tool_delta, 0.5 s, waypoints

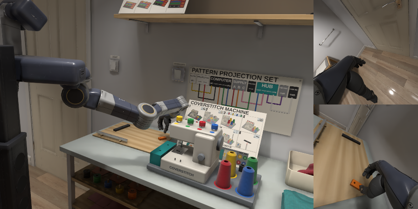R 71 506 1343, -5 99 10, -49 -11 86, 28, tips 15 26 124, 23 69 125, 6 69 125, -10 40 65, -22 39 59. L -793 328 1343, 0 100 0, 50 0 -87, 96, tips 15 12 123, 21 -106 124, 4 -106 125, -13 -107 122, -28 -104 102. Base. Camera 579, 2 25 97, 100 -6 0

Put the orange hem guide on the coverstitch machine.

R498499504500500501504t500497501i501502500m500501499r500499501l500500501 L499500499500500500500 B500500500
